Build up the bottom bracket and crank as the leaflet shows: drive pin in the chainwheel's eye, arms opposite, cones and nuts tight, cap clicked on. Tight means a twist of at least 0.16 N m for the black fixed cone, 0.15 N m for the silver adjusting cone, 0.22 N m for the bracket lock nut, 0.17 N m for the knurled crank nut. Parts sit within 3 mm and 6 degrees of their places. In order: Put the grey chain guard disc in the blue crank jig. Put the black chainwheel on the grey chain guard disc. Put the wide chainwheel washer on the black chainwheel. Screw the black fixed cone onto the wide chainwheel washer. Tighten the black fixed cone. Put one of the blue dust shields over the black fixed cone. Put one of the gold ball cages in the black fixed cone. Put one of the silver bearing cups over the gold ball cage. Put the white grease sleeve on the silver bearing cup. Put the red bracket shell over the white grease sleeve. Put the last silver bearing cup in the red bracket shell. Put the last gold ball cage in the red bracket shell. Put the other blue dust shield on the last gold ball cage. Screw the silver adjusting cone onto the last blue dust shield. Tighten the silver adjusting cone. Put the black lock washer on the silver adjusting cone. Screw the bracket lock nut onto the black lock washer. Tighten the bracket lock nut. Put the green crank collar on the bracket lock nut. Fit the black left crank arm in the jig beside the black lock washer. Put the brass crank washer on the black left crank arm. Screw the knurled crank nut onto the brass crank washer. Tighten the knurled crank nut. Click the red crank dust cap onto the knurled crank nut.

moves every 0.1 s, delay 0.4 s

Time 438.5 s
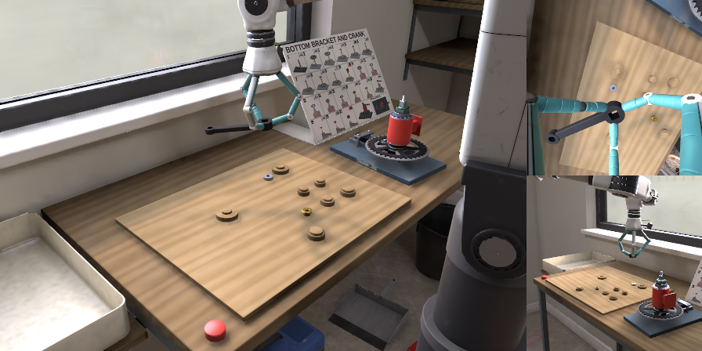C527 R504600494506600499556496417027t500482665i517511666m481510668e587509489

R532486509500475501500
R531486509499474501500
R531485509499474501500
R530484509499475501500
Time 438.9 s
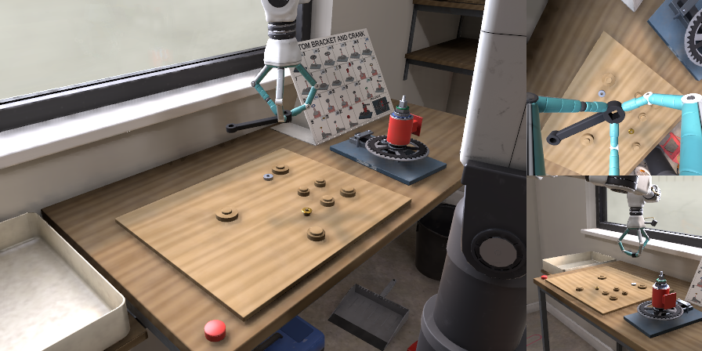C527 R516595498505600501579496439027t500482666i517510666m482511668e598505489

R530484509500475501500
R530484508500475501500
R531486508499475501500i482491491
R531487508499475500500
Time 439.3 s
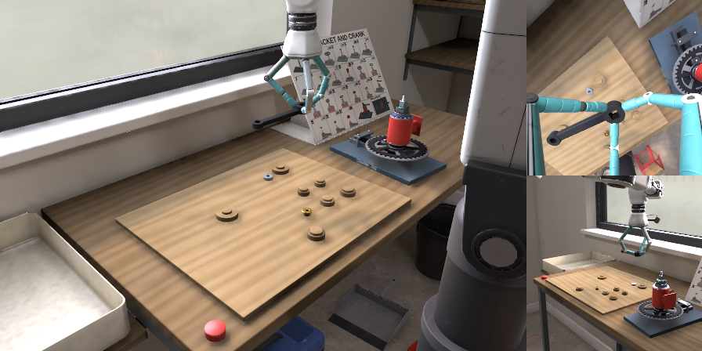C527 R526592502504600501594497465027t500482666i517510666m482511668e608501488

R532489509499475500500
R533491510499474501500
R534493510499474501500
R534495511499475501500
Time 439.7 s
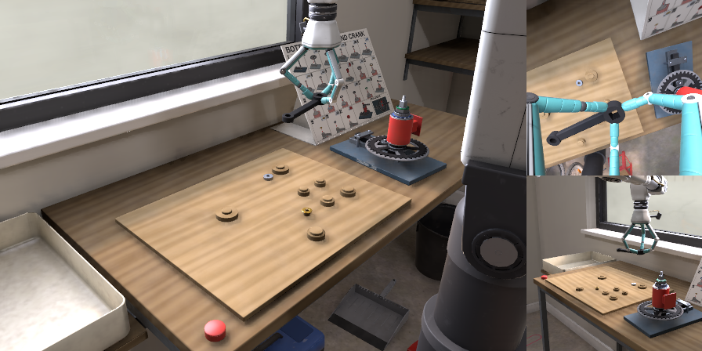C527 R536587505502600502600498493027t500482666i517511666m482511668e619497486

R535496510499475500500
R535498511499475500500
R537498511499475500500
R537498511499475501500
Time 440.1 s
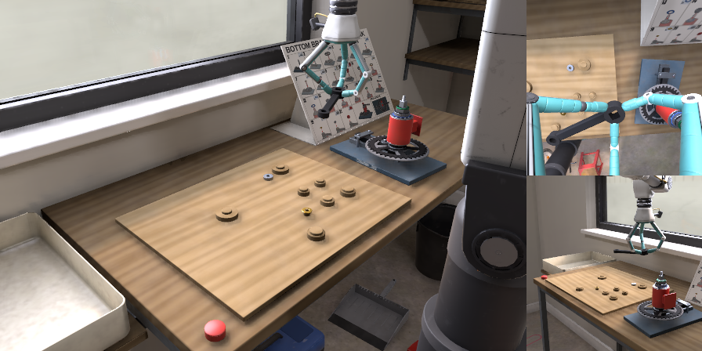C527 R547585509501600502597498523027t500482666i517511666m482511668e628493482

R539498512499474501500e525490485
R540498512499474500500e523492485
R542498513500474500500
R543498513500475500500t500512495i481491491m523489485
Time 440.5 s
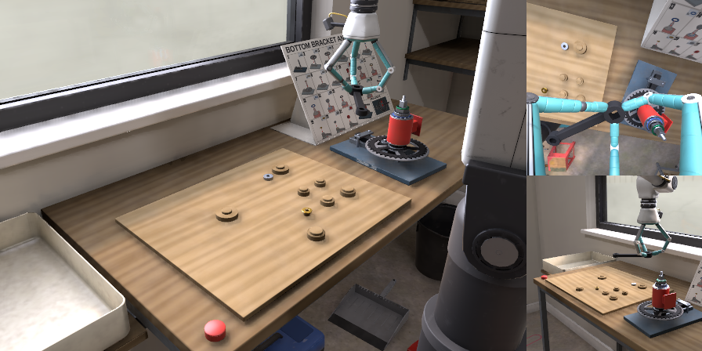C527 R557585512501600501589499546027t500482666i517511666m482511668e636489478

R545499514499476500500
R547499515499476499500
R545500514499479499500
R541499513500482500500
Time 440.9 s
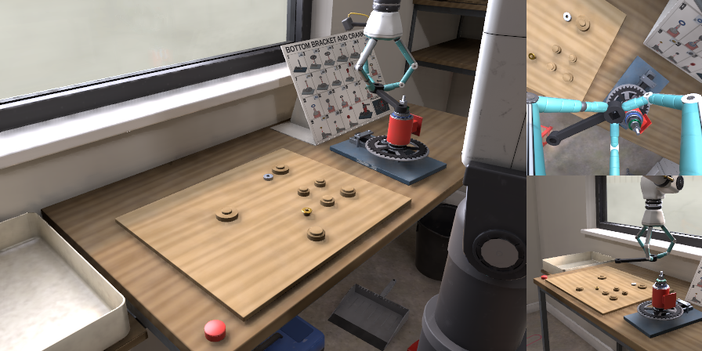C527 R570585516500600501571500570027t500482666i517511666m482511668e644486473

R534499510500486500500
R526499507500490500500
R516498504
R508498501500497499500
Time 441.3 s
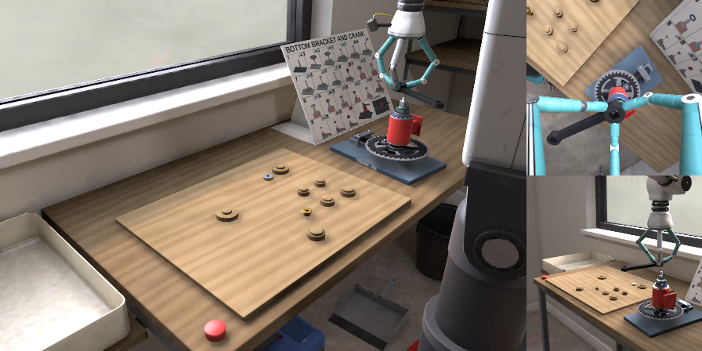C527 R587585522500600500548500588027t500482667i517511666m482511668e650482468

hold
R500498498
hold
hold
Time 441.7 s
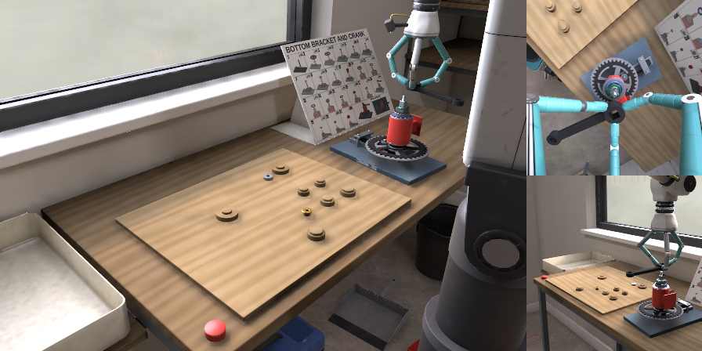C527 R595586525500600500538500593027t500482667i517511666m482511668e653480465

hold
hold
R499498498
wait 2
R493500498500499498500
R487503497500499497500
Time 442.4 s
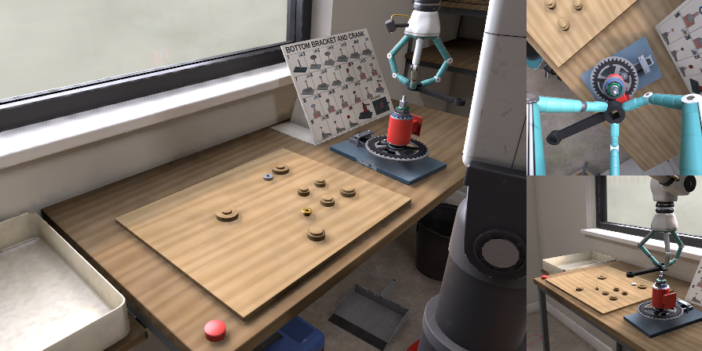C527 R595586525500600500537500593027t500482667i517511666m482511668e653480464

R484508496500498495500
R485511496500497495500
R490513497
R495512498500498498500
R499508498
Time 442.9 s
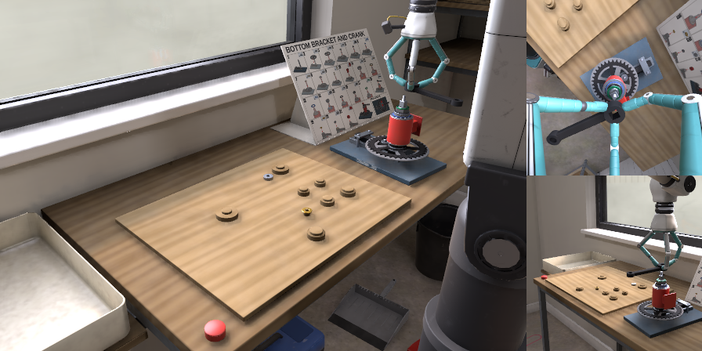C527 R594586525502600500536499593027t500482667i517511666m482511668e652480466

hold
R500500498
Rt500511494i482492491m523490485
hold
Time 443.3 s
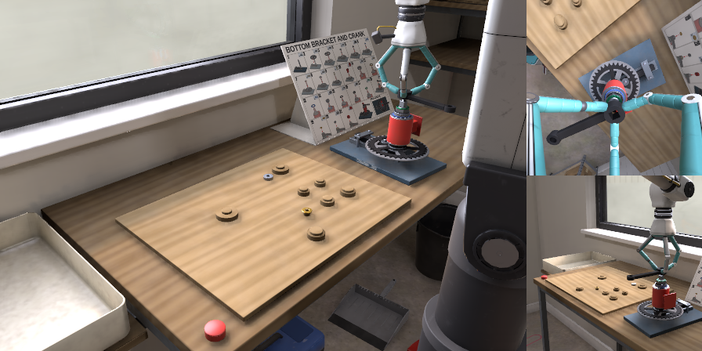C527 R590591524506600500534498594027t500482667i517511666m482511668e648483469

hold
R501497498m524490484
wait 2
R500497498
hold
R500497498
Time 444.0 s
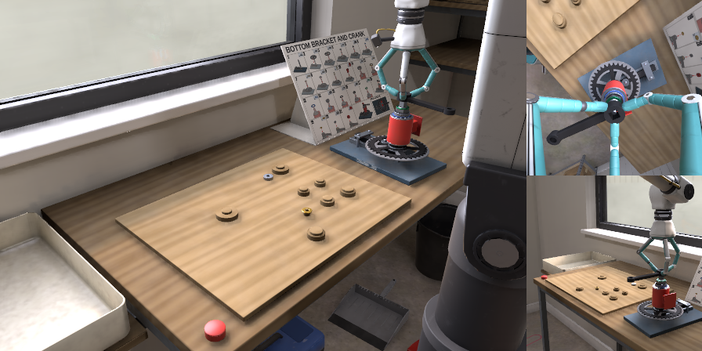C527 R590592524506600500533498594027t500482666i517511666m482511668e648483470

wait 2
R500498498500499500500
R500499498500497500500
R500501498500498500500
R500501498500503500500
hold
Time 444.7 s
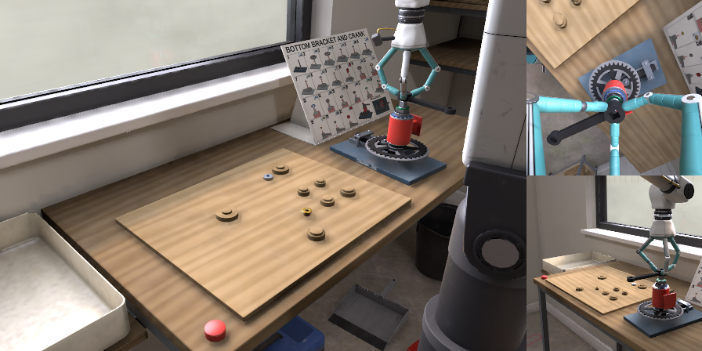C527 R590592524506600500533498594027t500482666i517511666m482511668e648483470

R500500499500501500500e498505502
R500500499500497500500e498505502
R500502498500498500500e498505502
R500503498
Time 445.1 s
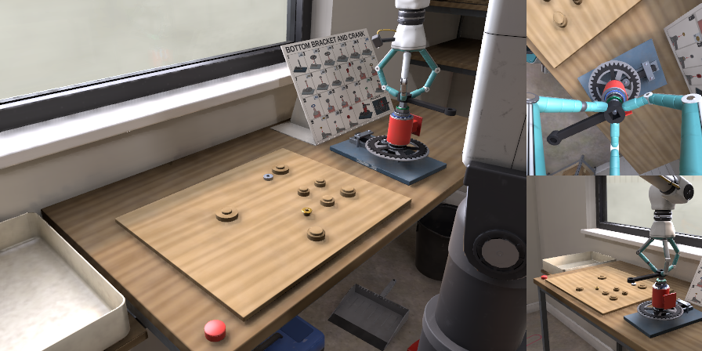C527 R590593524506600500533498594027t500482666i517511666m482511668e648483470

R500504498
R500505498
R500505498
R500505498
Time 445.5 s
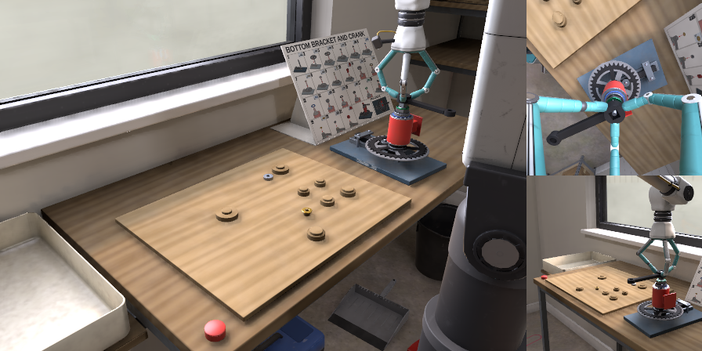C527 R590594524506600500532498595027t500482666i517511666m482511667e648484470

R500503499
R500502499
hold
hold
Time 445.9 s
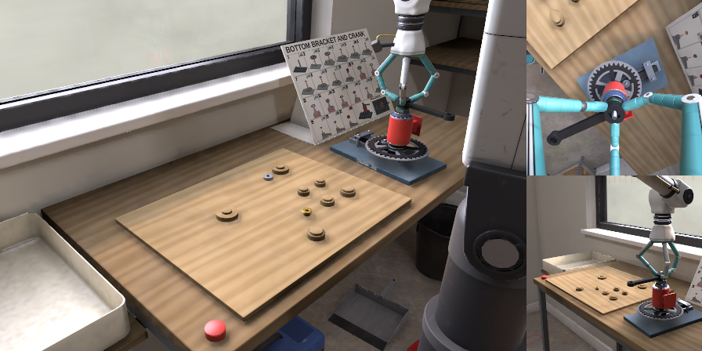C527 R590596524506600500532498595027t500482666i517511666m482511667e647484470

Rt500508496i486494494m518492489
R500500498t500503499i495498499m507497497
Rt500499500i500500501m500500501
R501498498t500499500i501500500m499500500
R501493499500501503500t500498500i502501500m499501500
